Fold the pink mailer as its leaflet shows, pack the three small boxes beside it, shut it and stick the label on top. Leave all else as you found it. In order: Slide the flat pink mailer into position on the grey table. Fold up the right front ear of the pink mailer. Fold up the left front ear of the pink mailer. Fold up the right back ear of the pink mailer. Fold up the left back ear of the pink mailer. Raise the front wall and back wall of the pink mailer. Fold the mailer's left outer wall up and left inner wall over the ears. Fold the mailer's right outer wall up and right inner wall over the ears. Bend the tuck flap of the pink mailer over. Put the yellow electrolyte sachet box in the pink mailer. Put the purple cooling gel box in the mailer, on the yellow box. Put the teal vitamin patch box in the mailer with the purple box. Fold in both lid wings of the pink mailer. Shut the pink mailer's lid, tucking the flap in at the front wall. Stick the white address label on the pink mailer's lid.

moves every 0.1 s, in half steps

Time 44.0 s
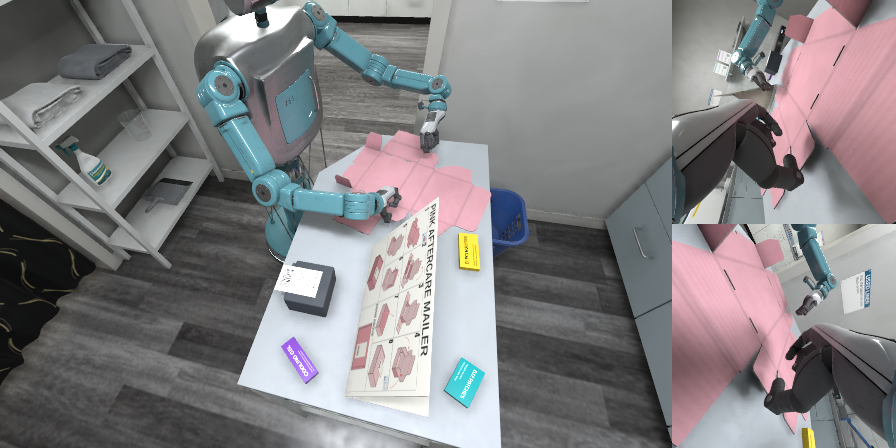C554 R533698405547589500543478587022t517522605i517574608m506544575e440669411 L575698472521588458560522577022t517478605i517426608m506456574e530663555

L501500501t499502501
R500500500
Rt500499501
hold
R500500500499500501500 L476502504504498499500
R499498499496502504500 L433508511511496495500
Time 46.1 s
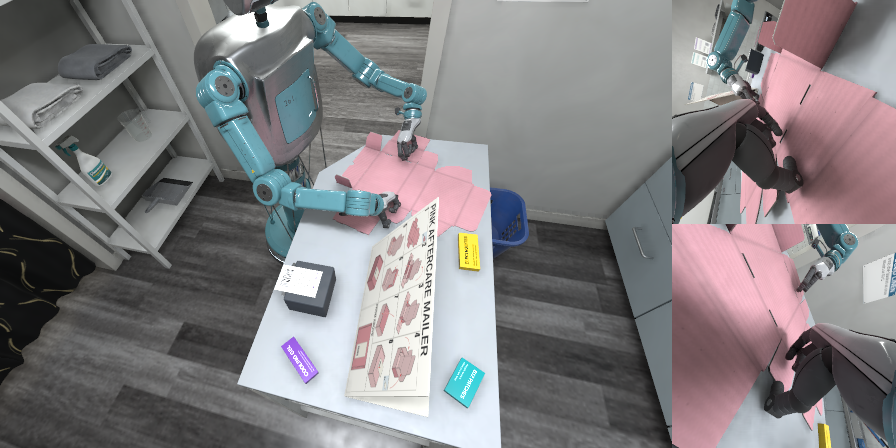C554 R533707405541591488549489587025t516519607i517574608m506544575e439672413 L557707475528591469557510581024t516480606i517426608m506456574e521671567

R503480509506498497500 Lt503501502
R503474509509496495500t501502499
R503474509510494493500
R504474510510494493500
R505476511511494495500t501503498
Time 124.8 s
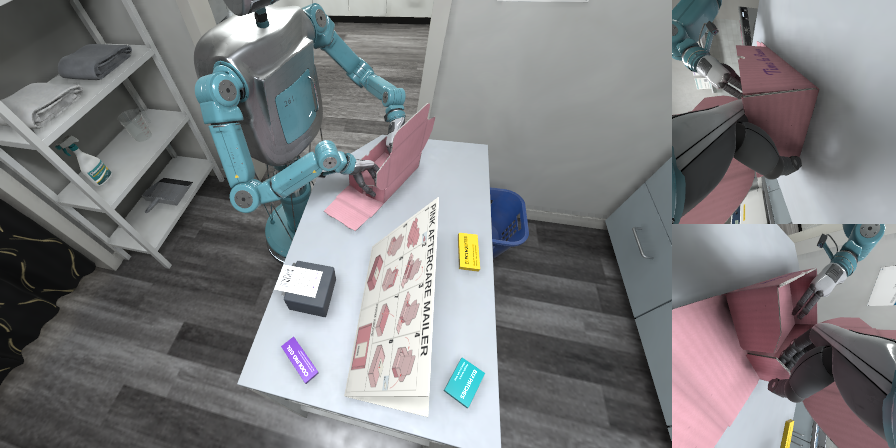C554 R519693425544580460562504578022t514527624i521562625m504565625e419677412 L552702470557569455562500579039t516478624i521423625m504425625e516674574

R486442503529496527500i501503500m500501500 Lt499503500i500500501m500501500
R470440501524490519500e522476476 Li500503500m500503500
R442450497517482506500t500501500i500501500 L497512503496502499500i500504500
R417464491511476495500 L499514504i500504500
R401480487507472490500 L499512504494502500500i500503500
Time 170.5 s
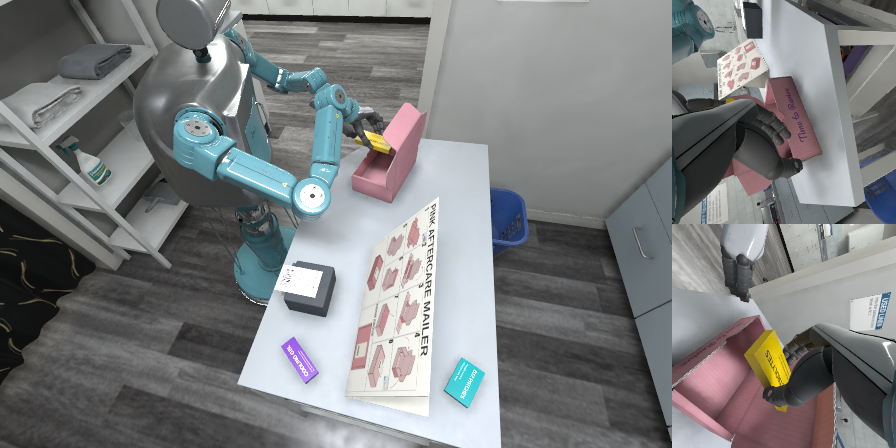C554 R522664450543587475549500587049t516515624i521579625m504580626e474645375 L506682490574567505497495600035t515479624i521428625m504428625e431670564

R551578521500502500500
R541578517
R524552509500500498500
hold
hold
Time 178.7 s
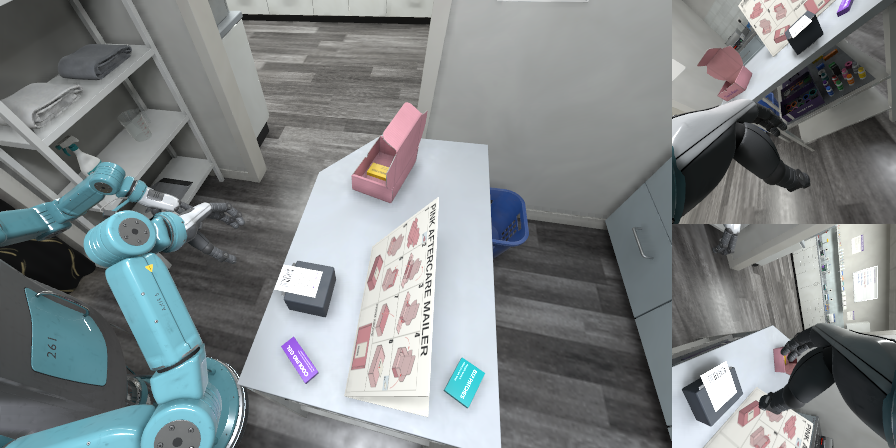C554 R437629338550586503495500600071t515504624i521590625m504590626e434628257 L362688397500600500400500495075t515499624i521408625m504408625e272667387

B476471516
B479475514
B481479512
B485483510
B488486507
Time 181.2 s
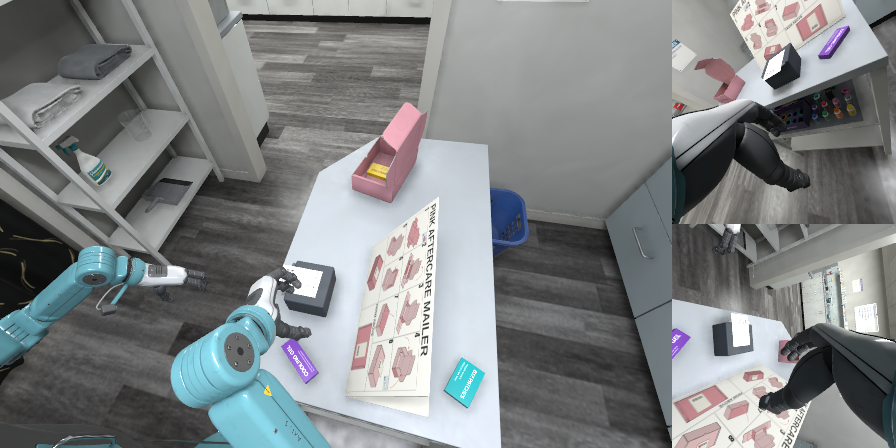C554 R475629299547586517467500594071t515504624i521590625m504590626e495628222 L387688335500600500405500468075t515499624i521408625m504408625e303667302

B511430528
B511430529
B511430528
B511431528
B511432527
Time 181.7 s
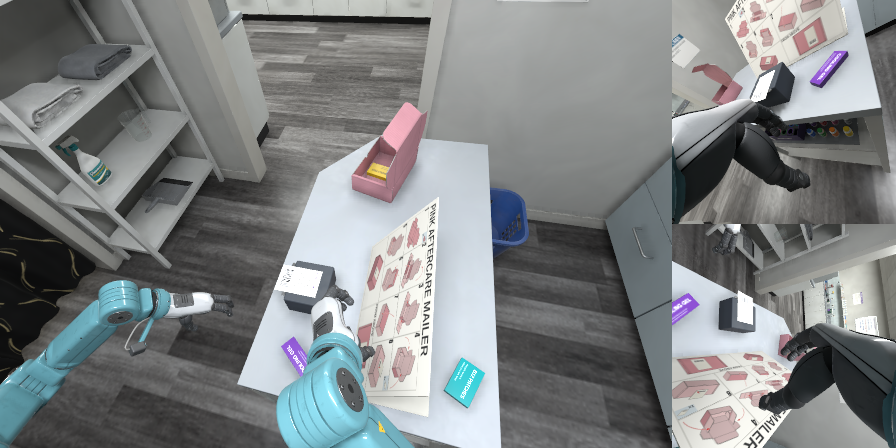C554 R500629290545586522457500590071t515504624i521590625m504590626e528628216 L408688316500600500410500457075t515499624i521408625m504408625e329667275

B511433527
B510435526
B509438525
B509441524
B509444522
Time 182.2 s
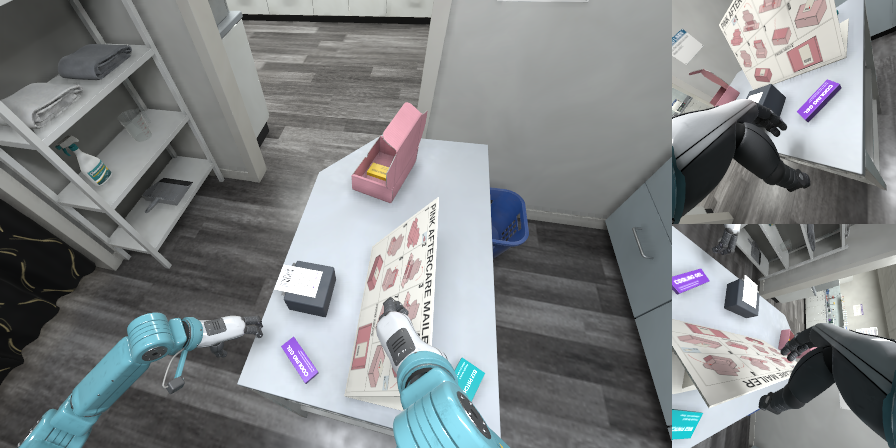C554 R521629285543586526449500586071t515504624i521590625m504590626e559628214 L428688303500600500414500449075t515499624i521408625m504408625e354667252

B508448521
B507453519
B506457517
B505461516
B505466514
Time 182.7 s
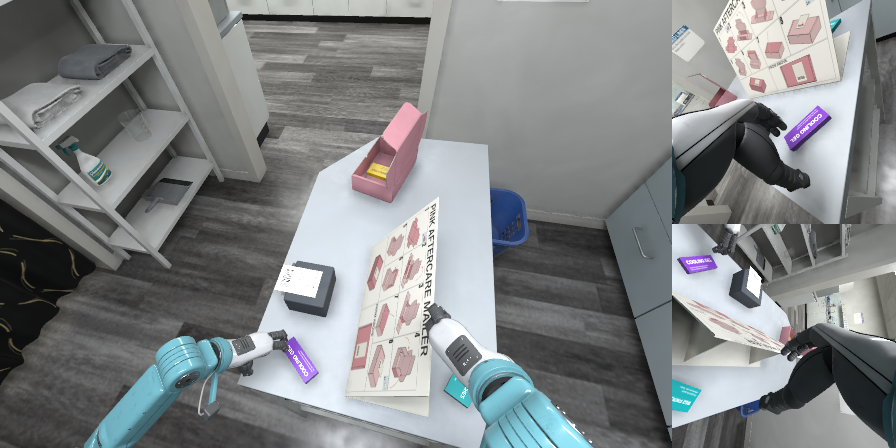C554 R540629283541586529442500581071t515504624i521590625m504590626e581628214 L446688292500600500418500442075t515499624i521408625m504408625e374667238

B504472511
L498500501 B503477509
B502483507
B502489505
B501495502
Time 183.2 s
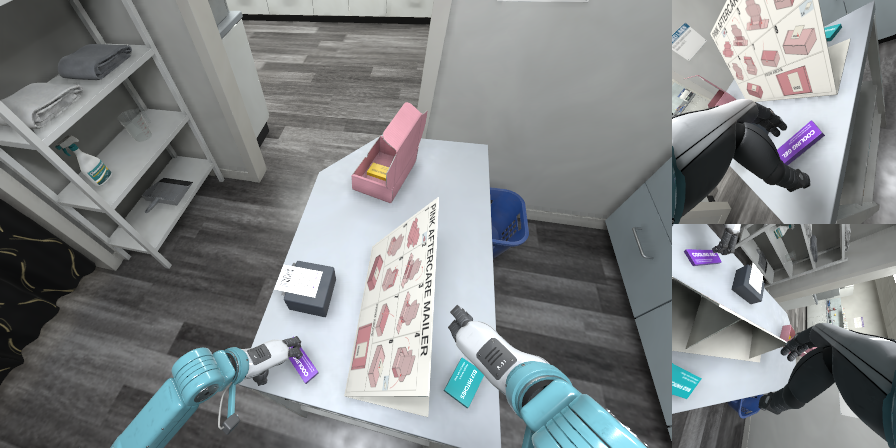C554 R548629282540587531439500579071t515504624i521590625m504590626e591628215 L453687289500600500420500440075t515499624i521408625m504408625e384667232

hold
hold
hold
hold
hold
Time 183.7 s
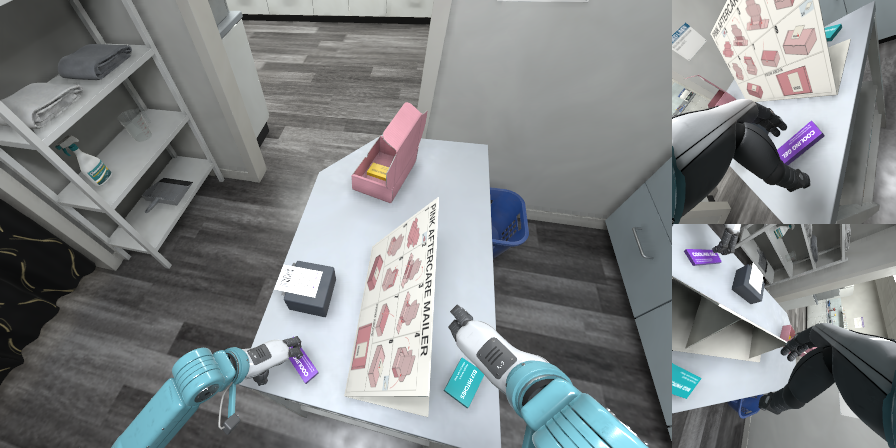C554 R548629282540586531439500579071t515504624i521590625m504590626e591628215 L453688289500600500420500440075t515499624i521408625m504408625e384667232

hold
R510544498494496507500t500497500i500504500m500503500 L516476517
R521588497487492515500t500491500i500509500m500509500 L530460535
R530608498482488519500t500489500i500511500m500511500 L533490536
R529606496478488520500 L524530524
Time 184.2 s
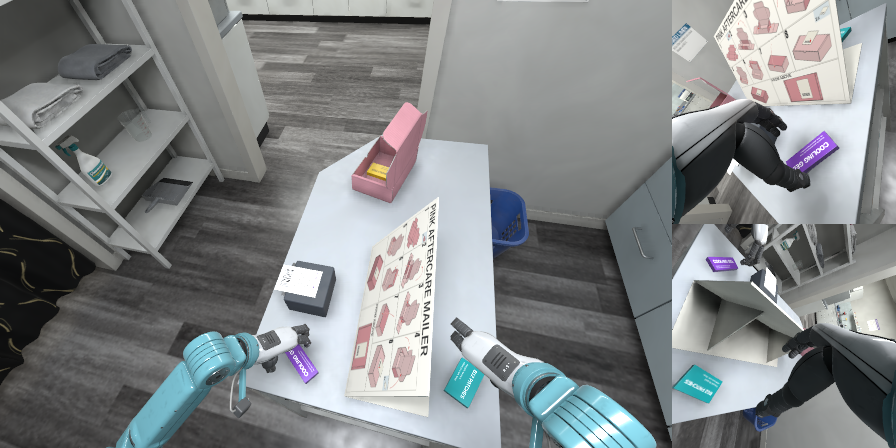C554 R552648281529593523434501575090t515494625i521600625m504599626e594638209 L459685295500600500420500440075t515499624i521408625m504408625e389667239

R526604495477486523500 L512530512
R526604495477486523500 L504512505
R525606498479486522500
R523608499479488522500
R517608499480490520500
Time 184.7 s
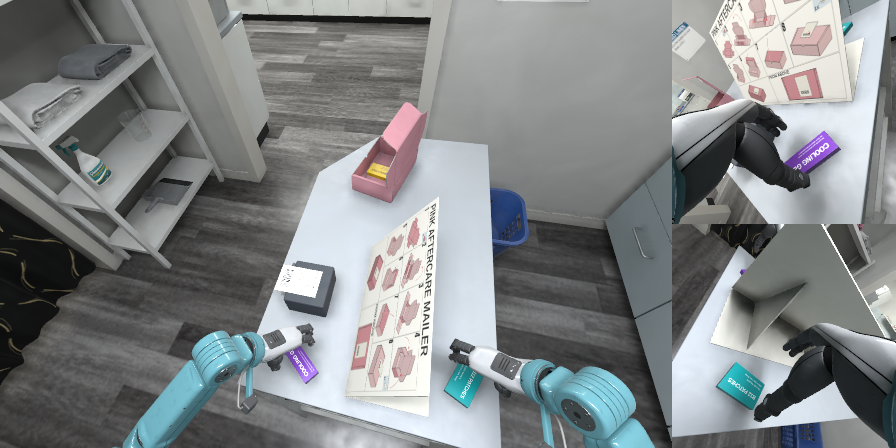C554 R558677280506600506425501566094t515492624i521601625m504601626e596650200 L460688296500600500420500440075t515499624i521408625m504408625e391668239

R513600499485490515500
R506562499491494510500
R502522499
hold
hold
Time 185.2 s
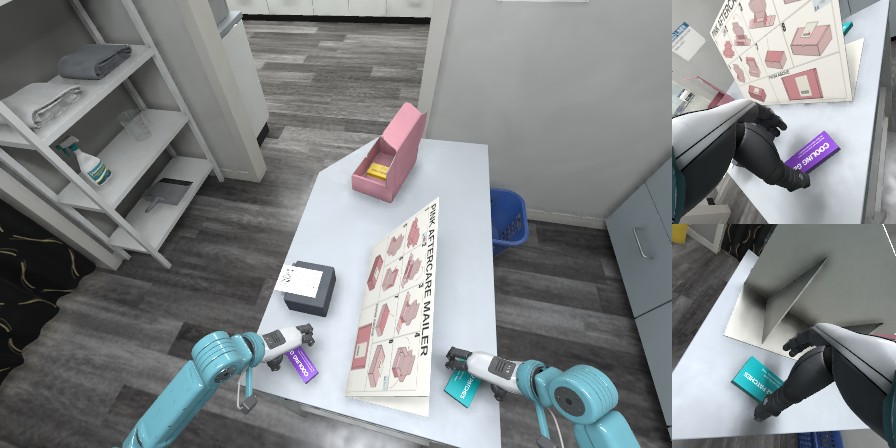C554 R559688279500600500423500563094t515492624i521601625m504601626e593654198 L460688296500600500420500440075t515499624i521408625m504408625e391668239

R501532502t500502500i500497500m500498499 L498534501t500498500i500503500m500503500
R501564502t500504500i500495500m500496499 L500566500t500495500i500506500m500505500
R500570500500502500500t500504500i500495500m500496500 L499570498
R502558499t500504500i500495500m500495500 L499558498t500495500i500506500m500505500
R502540499t500504500i500495500m500494500 L500540500t500496500i500506500m500505500
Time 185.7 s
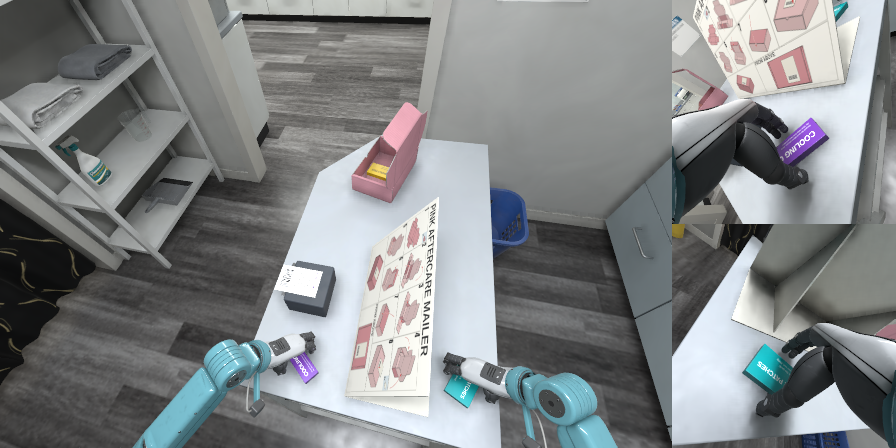C554 R559702279500600500423500564083t515497625i521595625m504596625e591659197 L460702295500600500420500440064t515493624i521415625m504414625e391671233

R500522500t500504500i500495500m500495500 L500522500t500496500i500505500m500505500
R498510501t500504500i500495500m500495500 L500510500t500496500i500505500m500505500
Rt500504500i500495500m500495500 Lt500496500i500505500m500505500
R500500500t500504500i500495500m500495500 Lt500496500i500505500m500505500
Rt500504500i500495500m500495500 Lt500496500i500505500m500505500
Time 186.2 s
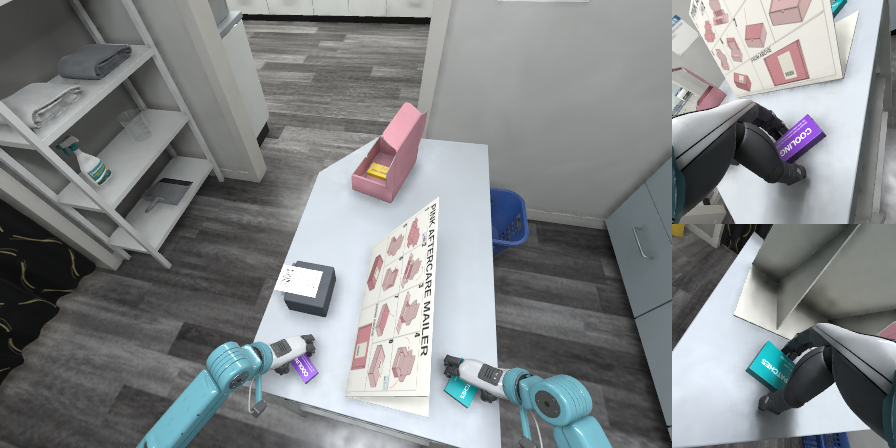C554 R559704280500600500423500564069t515503625i521587625m504588625e590660196 L460704295500600500420500440051t515488624i521423625m504421625e391672232

Rt500504500i500495500m500495500 Lt500496500i500505500m500505500
Rt500504500i500495500m500495500 Lt500496500i500505500m500505500
Rt500504500i500495500m500495500 Lt500496500i500505500m500505500
Rt500504500i500495500m500495500 Lt500495500i500505500m500505500
Rt500504500i500495500m500495500 Lt500495500i500505500m500505500
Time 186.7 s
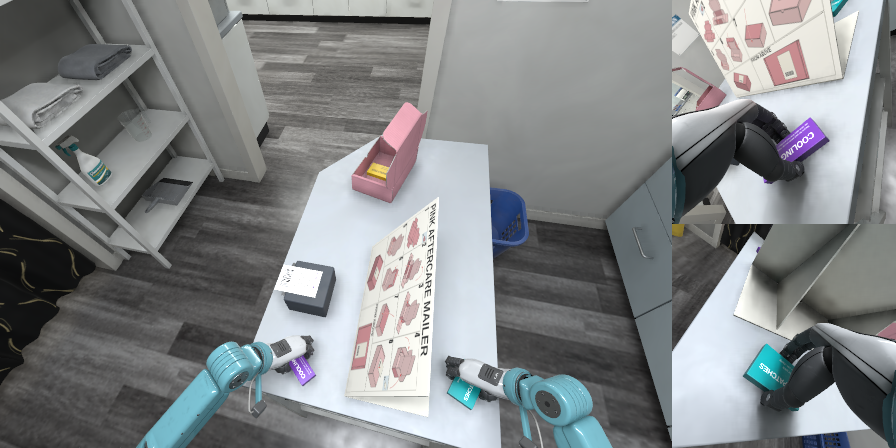C554 R559704280500600500423500564057t515509625i521580625m504581625e590660196 L460704295500600500420500440038t515483625i521430625m504429625e391672232

Rt500504500i500495500m500495500 Lt500495500i500505500m500505500
Rt500499500i500500499m500499500 Lt500499500i500501500m500501500
Rt500504500i500498500 Lt500494499i500503499m500501499
R500494500t500509499i500495499m500499499 L500494500t500489498i499505498m500502498
R500486500t500513499i500493499m500497499 L500486500t501486497i499507498m500504498
R500468500i500493499 L501468502t501488498
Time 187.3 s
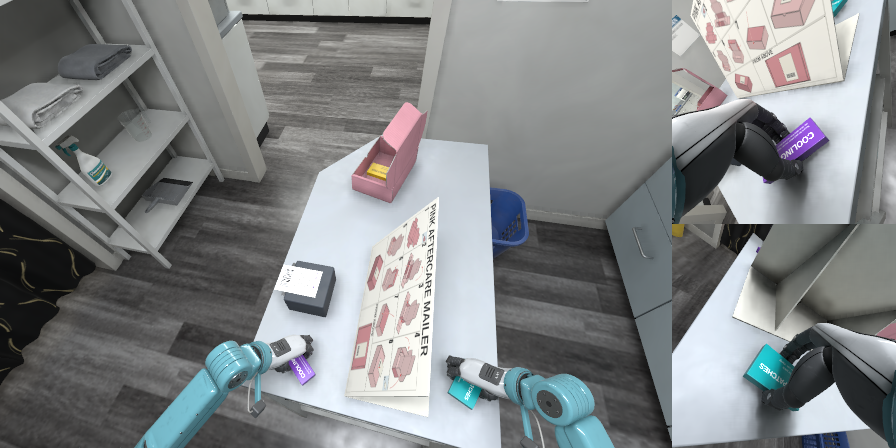C554 R559702279500600500423500564053t515510624i521578625m504580625e590660196 L460702295500600500420500440035t515481624i521431625m504430625e391672233

R500456500t501513499i500491499m500494499 L500454500t501488498i500509498m500505499
R500466500 L500466500
L500488500
R501498502
hold
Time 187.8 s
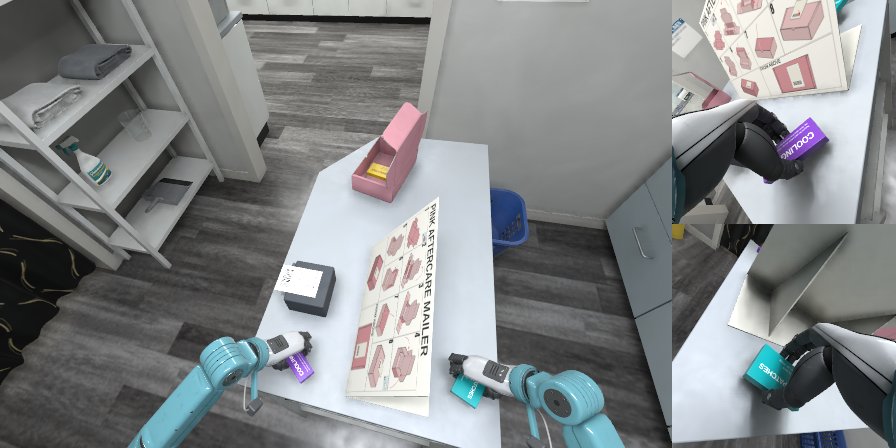C554 R559696280500600500423500564053t515510624i521578625m504579625e592658197 L460696296500600500420500440035t515481624i521431625m504430625e390670235

R500494496 L501494497
R504464474 L516462486
R511430451 L532426477e522496530
R513414440 L539408470e534494542
R512414438 L539406470
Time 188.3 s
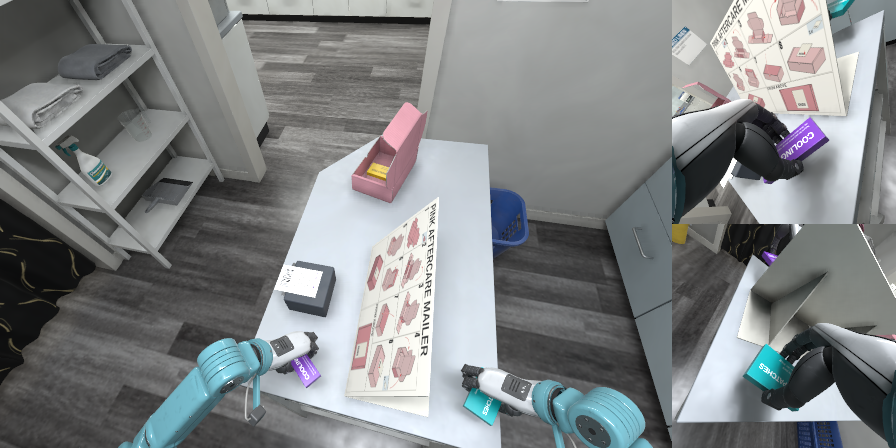C554 R561684271500600501423499564053t515510624i521578625m504579625e598655191 L465683291500600500420500440035t515481624i521431625m504430625e394669241

R512414438 L539408470
R512412438 L536414473
R512412438 L522446481
R512412438 L508482494
R512412438
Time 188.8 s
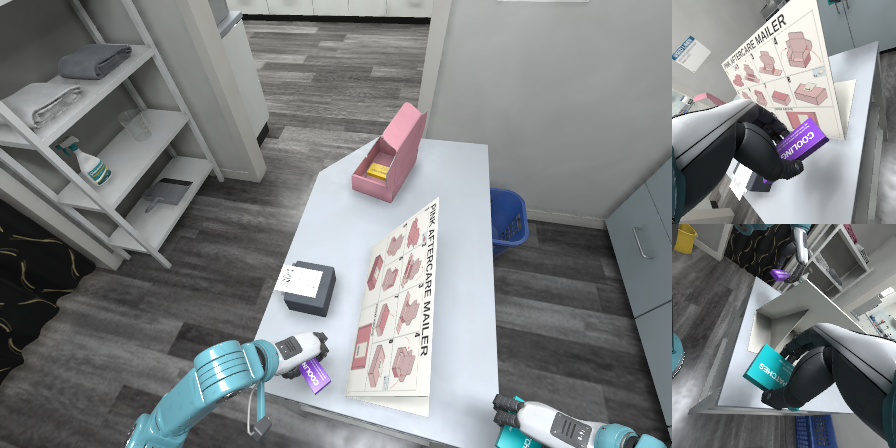C554 R564661254500600501423499564053t515510624i521578625m504579625e607646183 L472666286500600500420500440035t515481624i521431625m504430625e402665251

R512410438
R513412440 L500500500
R513412440
R512410438
R510418443
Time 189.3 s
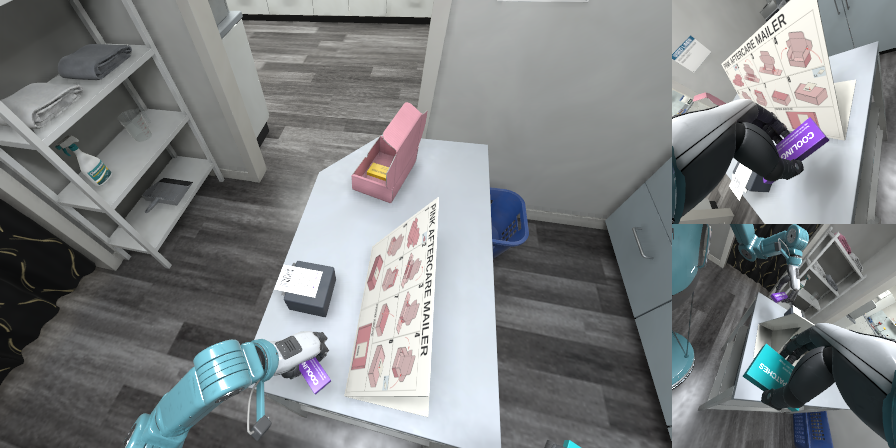C554 R568634236500600501423500564053t515510624i521578625m504579625e613634177 L472666286500600500420500440035t515481624i521431625m504430625e402665251

R506448464
hold
hold
hold
hold
hold
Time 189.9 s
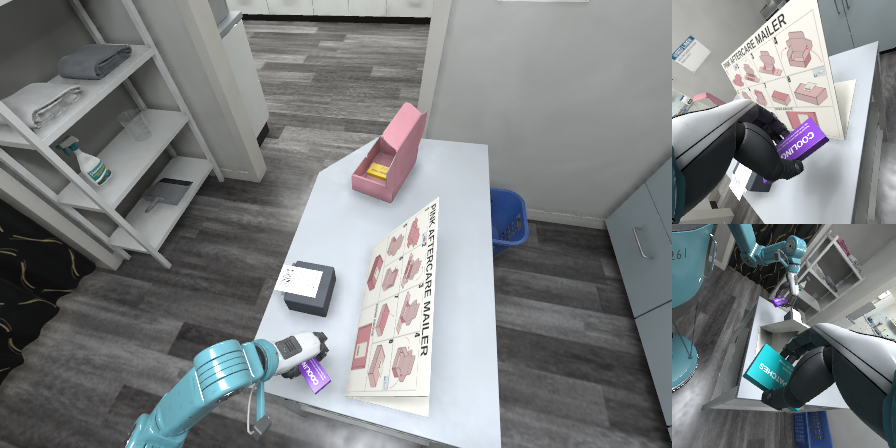C554 R568630233500600500423500564053t515510624i521578625m504579625e614631176 L472666286500600500420500440035t515481624i521431625m504430625e402665251

hold
L500498500
hold
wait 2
B500502499
B499507497
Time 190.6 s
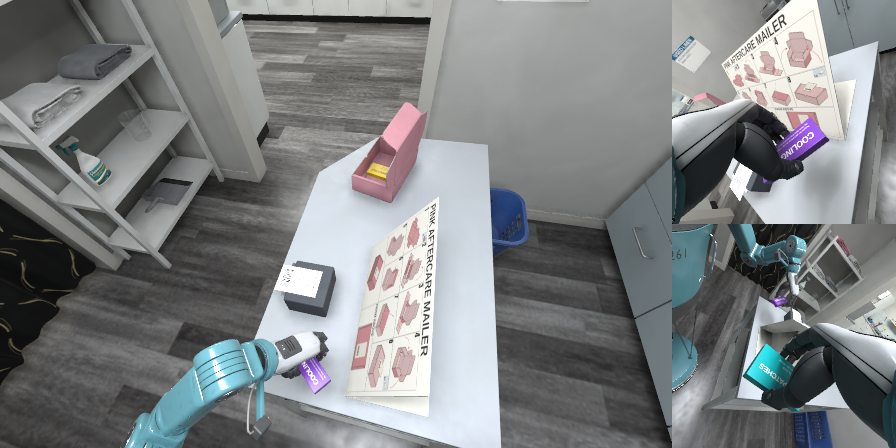C554 R568630233500600500423500564053t515510624i521578625m504579625e614631176 L472666286500600500420500440035t515481624i521431625m504430625e402665252

B499514494
R497498499 Lt499488498 B499521490
B498528487
B497534484
B497540482
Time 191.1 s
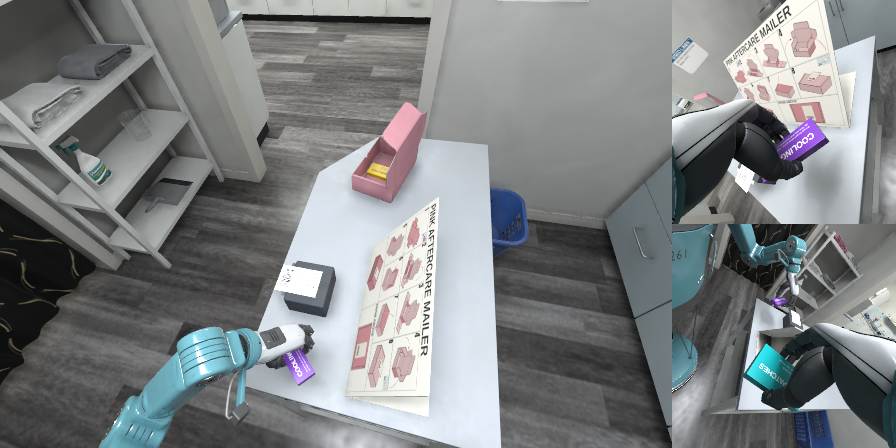C554 R558630233500600500426500567053t515510624i521578625m504579625e602631174 L465666290500600500418500443035t514481624i521431625m504430625e393665259

B497546479
B497551477
B497555474
B497559472
Lt502488498 B497563471
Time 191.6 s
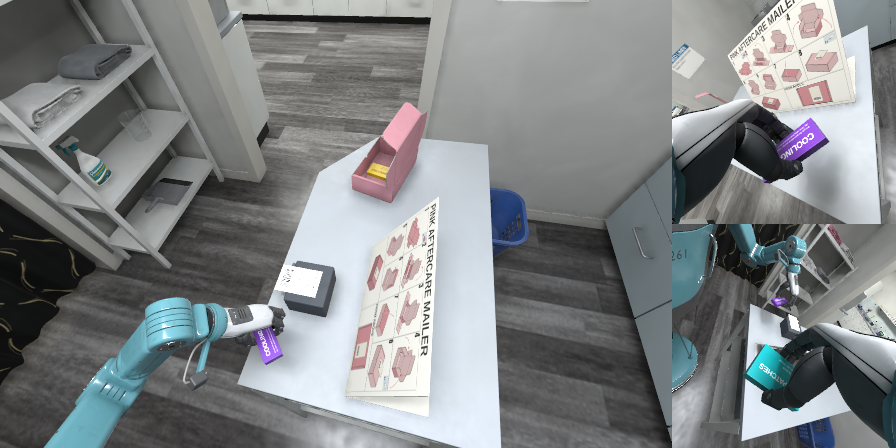C554 R534630235500600500434499575053t515510624i521578625m504579625e574631172 L447666302500600500412500452035t514481624i521431625m504430625e375665276

R498500501499500498500 B497566470
B497568469
B496569468
B496569468
B497569468
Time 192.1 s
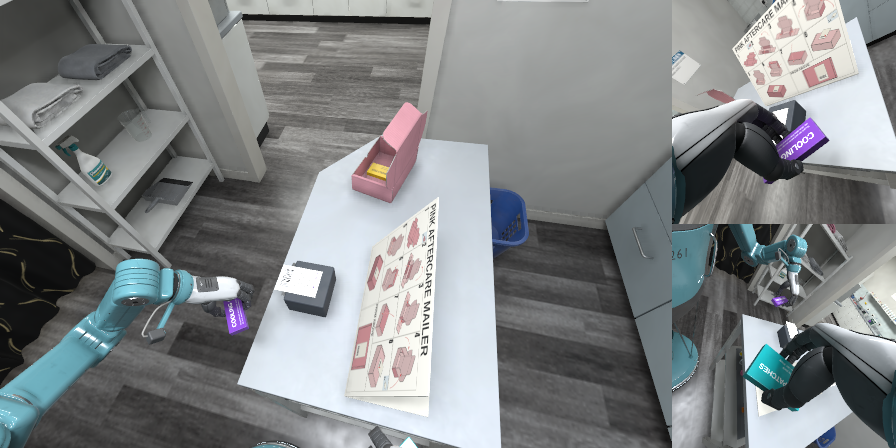C554 R505630241500600500443500582053t515510624i521578625m504579625e538631173 L427666318500600500407500463035t515481624i521431625m504430625e353665301

B497568469
B496566469
B496564470
R501500499 B497561472
B497558474
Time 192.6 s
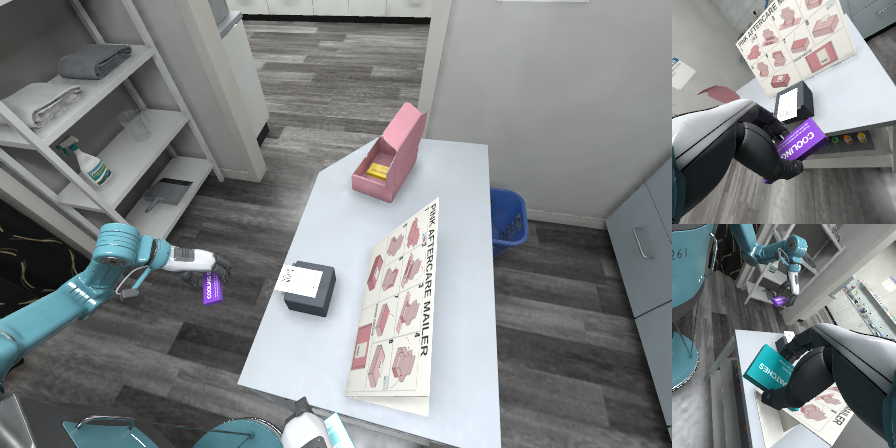C554 R482630249500600500452500588053t515510624i521578625m504579625e503631179 L412666334500600500404500473035t515481624i521431625m504431625e335665328

B497553475
B497548477
B497543480
B498537483
B498530486
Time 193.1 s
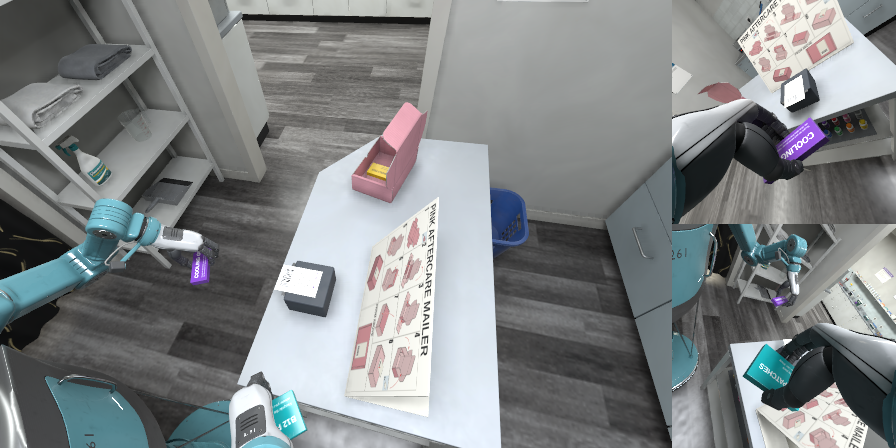C554 R464630257500600500460500592053t515510624i521578625m504579625e480631185 L402666347500600500402500482035t515481624i521431625m504431625e324665348

B498524489
B499517492
B499510495
B500504498
B502504498
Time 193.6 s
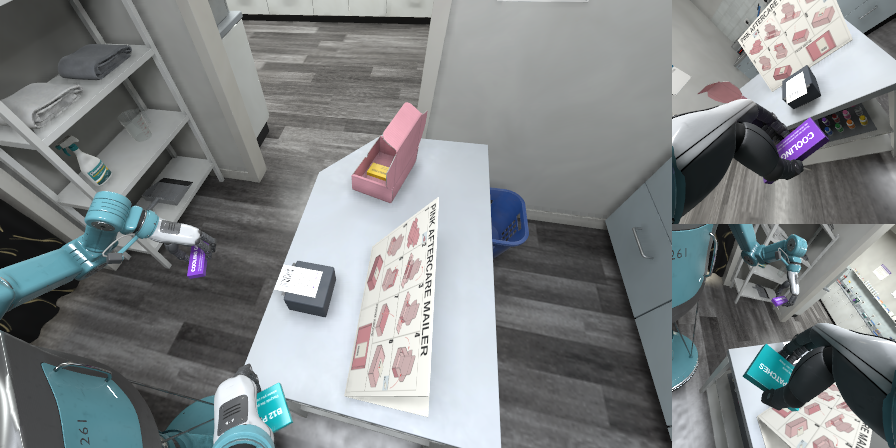C554 R458630260500600500463500593053t515510624i521578625m504579625e472631188 L399666352500600500401500484035t515481624i521431625m504431625e321665355

B506509495
B510516491
B514523487
B518529484
B522534480
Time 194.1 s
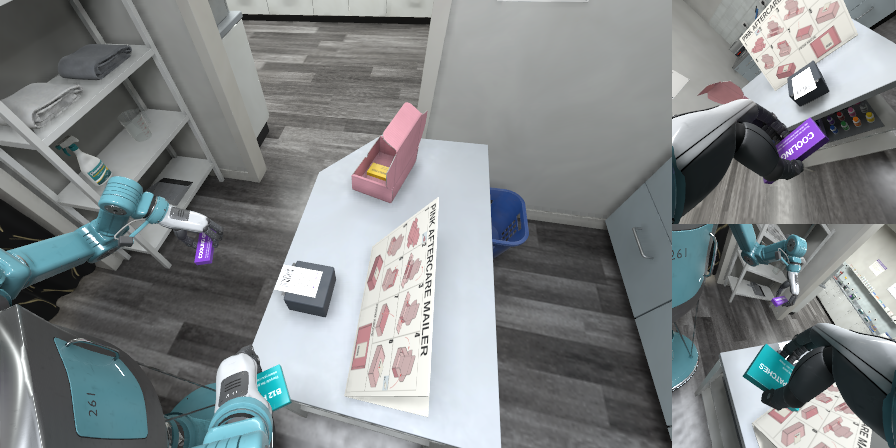C554 R457630269500600500467500594053t515510624i521578625m504579625e468631195 L402666363500600500401500489035t515481624i521431625m504431625e324665367

B525538477
B528543475
B531547473
B533550471
B535552469
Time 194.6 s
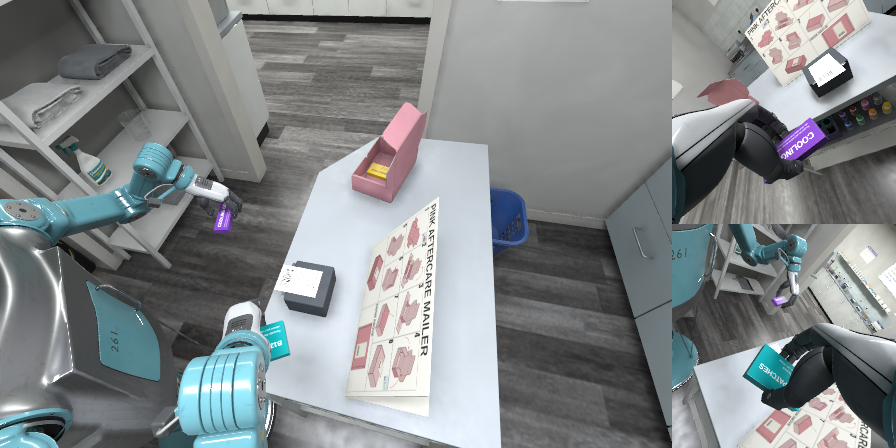C554 R456630288500600500477500597053t515510624i521578625m504579625e459631212 L411666388500600500400500500035t515481624i521431625m504431625e333665399

B536555468
B537556467
B538557466
B538557466
B538557466
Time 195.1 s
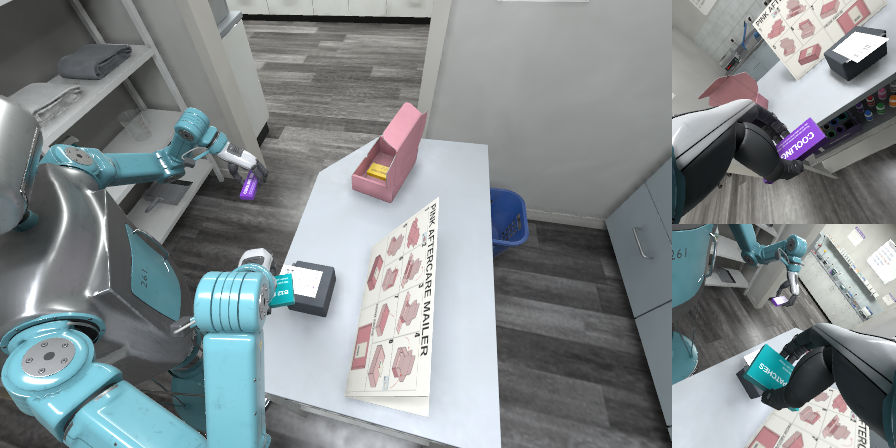C554 R458630312500600500490500600053t515510624i521578625m504579625e451631236 L426666417500600500401500513035t515481624i521431625m504431625e350665438

B537556467
B536554468
B534551470
B532548472
B530545474
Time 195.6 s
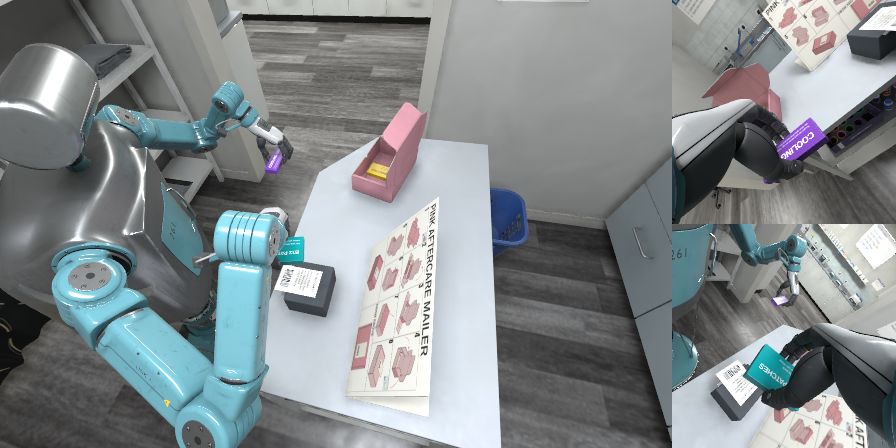C554 R461630332500600500501500600053t515510624i521578625m504579625e446631260 L441666439500600500403500524035t515481624i521431625m504431625e371665472

B527541476
B523536479
Rt502513499i499492499 B520531482
B516526485
B512520488
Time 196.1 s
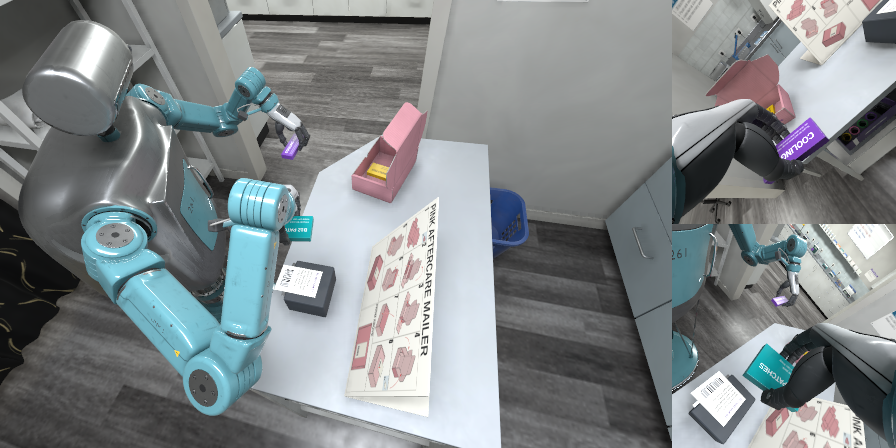C554 R465630347500600500509500600053t516510624i521578625m504579625e444631275 L454666456500600500405500532035t515481624i521431625m504431625e386665492

B508513492
B505507496
B502503498
B501506495
B503513489
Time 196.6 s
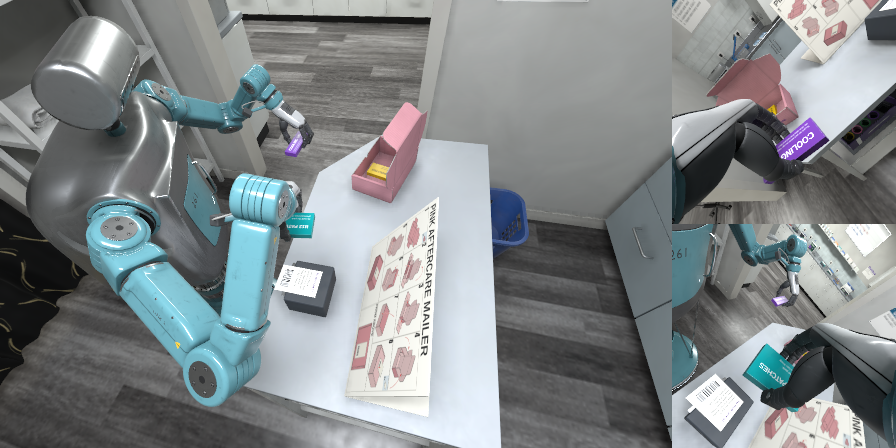C554 R465630348500600500512500599053t516510624i521578625m504578625e443631279 L457666457500600500406500534035t515481624i521431625m504431625e390665497

B506522483
Rt499513499 B508529477
B509536472
B511542467
B513547462
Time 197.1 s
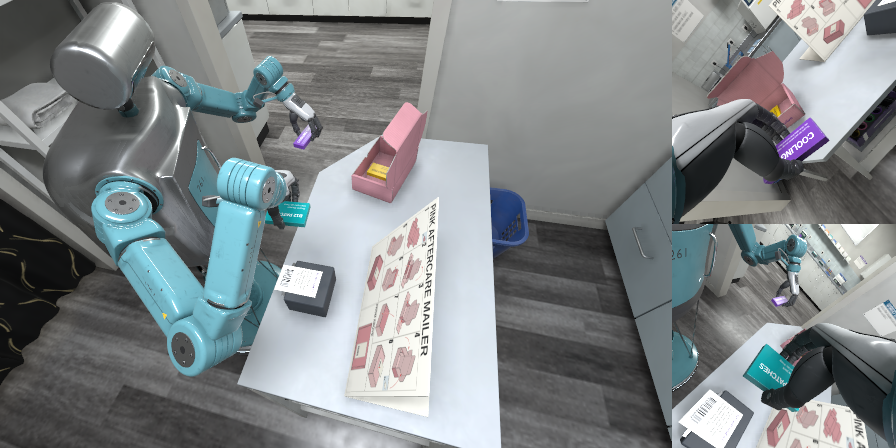C554 R462630358500600500522500598053t515510624i521578625m504579625e434631289 L465666467500600500410500543035t515481624i521431625m504431625e401665512

B515552458
B516556455
B517560452
B518563449
B519564448
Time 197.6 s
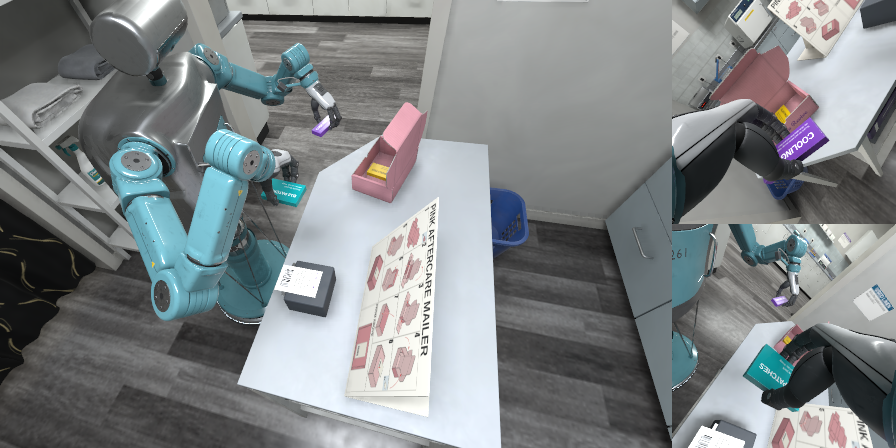C554 R459630374500600500540500592053t515510624i521578625m504579625e418631311 L483666481500600500420500559035t515481624i521431625m504431625e427665536

B519565447
B519566447
B519566447
B519564448
Lt500487498i500508499 B518561450
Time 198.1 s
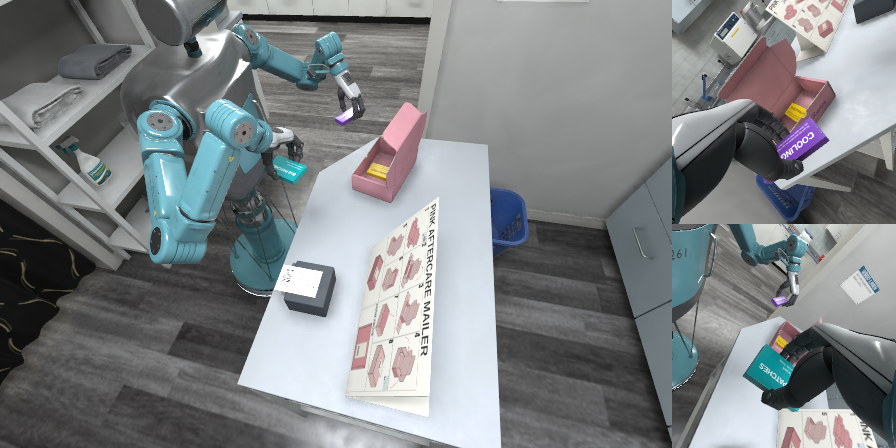C554 R459630391500600500556500583053t515510624i521578625m504579625e406631339 L502666491500600500432500573035t515481624i521431625m504431625e461665557

B517559452
B516555455
B514551459
B512545464
B511540468
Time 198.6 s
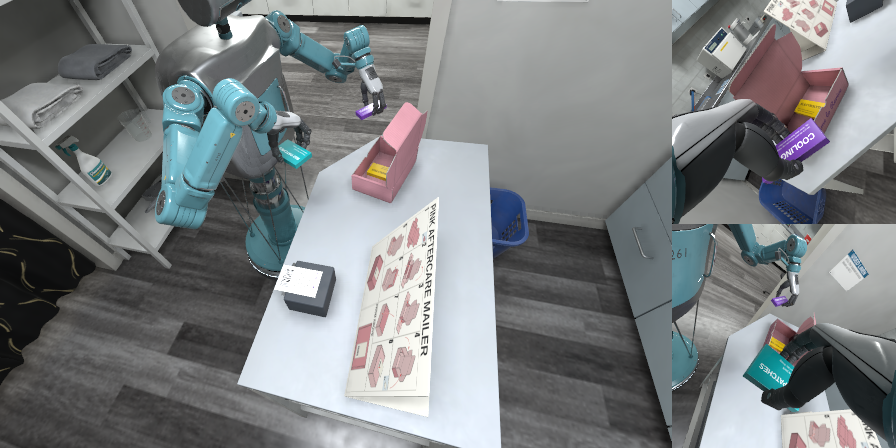C554 R462630406500600500570500571053t515510624i521578625m504579625e401631363 L523666498500600500447500584035t515481624i522432626m504430625e492665569

B509534473
B507527478
B505519484
B503512490
hold
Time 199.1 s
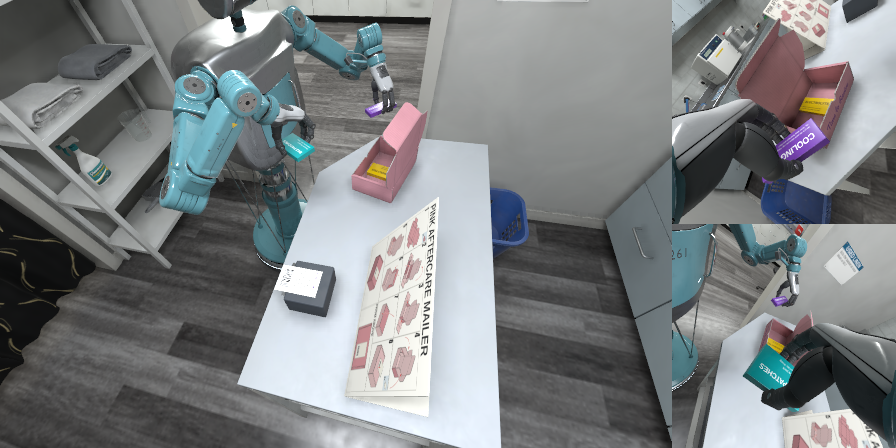C554 R464630412500600500575500566053t515510624i521578625m504579625e400631375 L530666499500600500452500588035t515481624i522432626m504430625e507665573

hold
hold
hold
hold
L495492458500488500500e521490466
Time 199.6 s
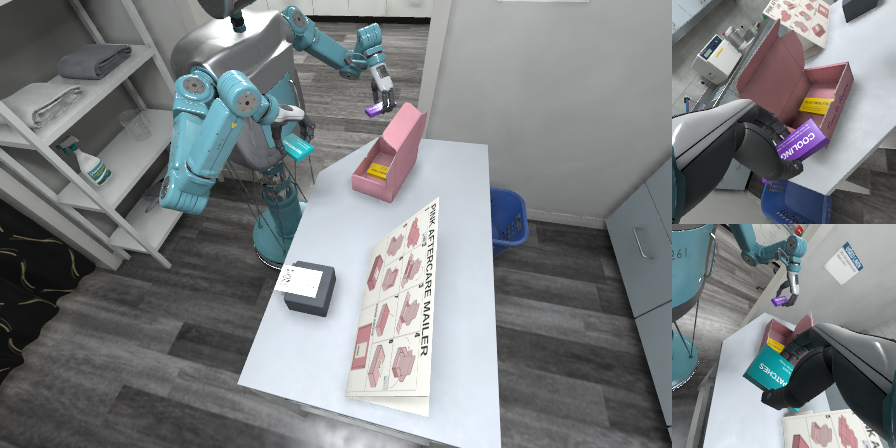C554 R464630412500600500575500566053t515510624i521578625m504579625e400631375 L530666499500600500452500588035t515481624i522432626m504430625e507665573

L490488417500476500500e534484427
L490500398500474500500e524492407
L488516399500476500500
L487528401499478498500
L489538403499478498500
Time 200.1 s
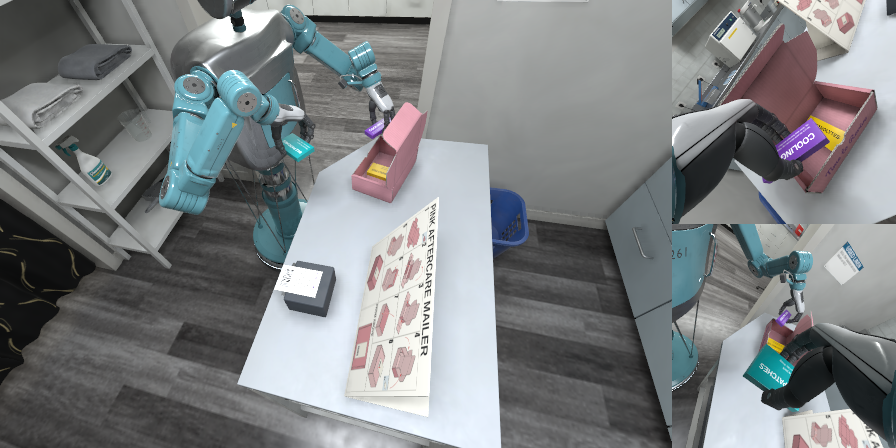C554 R464630412500600499575500566053t515510624i521578625m504579625e400631375 L527669471500600500433500574035t515481624i522432626m504430625e511664550

L490550409500478500500
L491556423498478501500
L494538454497486499500
hold
Lt502487498i499508498m500504500
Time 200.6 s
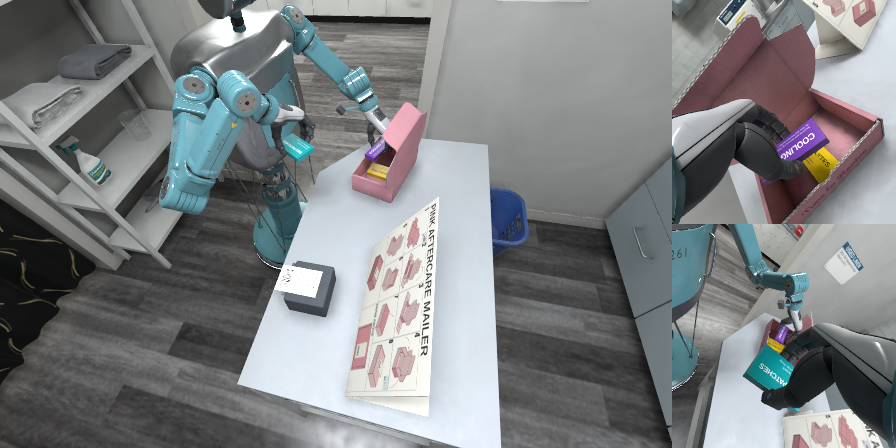C554 R464630412500600500575500566053t515510624i521578625m504579625e400631375 L525678458500600500424500565035t515481624i522432626m504430625e506666537

hold
L500508500
L501540502
L502574503
Rt499513499 L502584503
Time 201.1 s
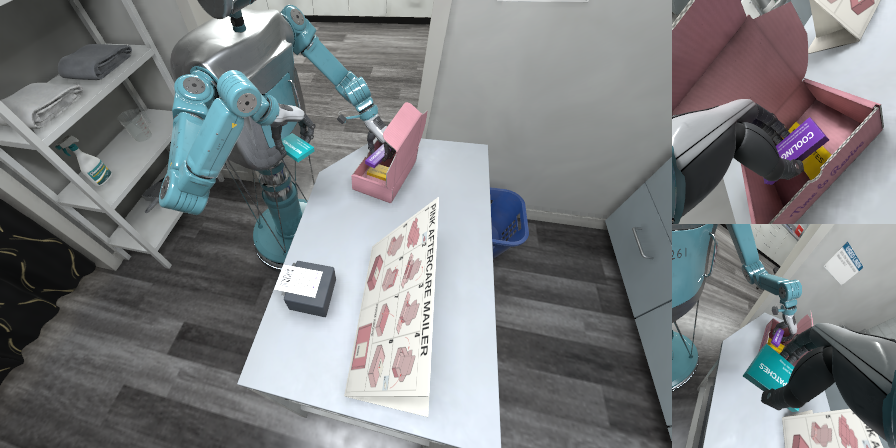C554 R464630412500600500575500566053t515510624i521578625m504579625e400631375 L526689458500600500424500565035t516481624i521431626m504431626e504670540

L501574502
L500554500
L500536500
L500518500
hold
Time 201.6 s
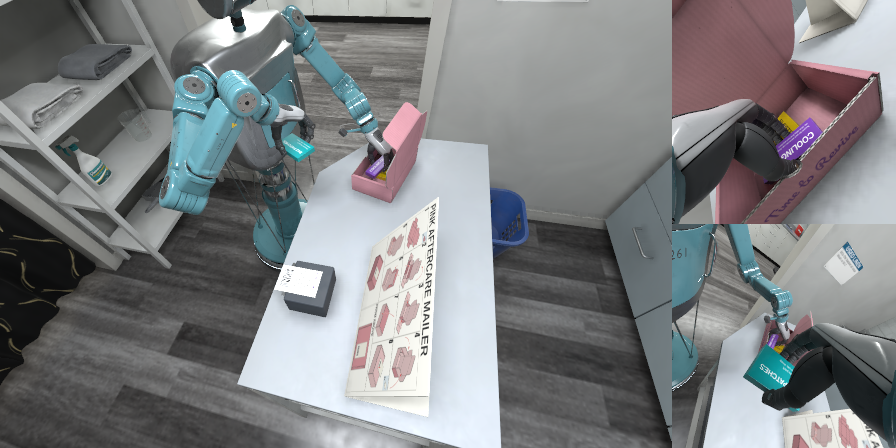C554 R464630412500600500575500566053t514510624i521578625m504579625e400631375 L526699458500600500424500565035t516481624i521431626m504431626e500674544

hold
Lt500494499i500504499m500502499
L500500500t500501500i500501500m500501500
L500498500i500499500m500499500
L500490500t500501500i500498500m500498500
L500456500t500501500i500497500m500497500
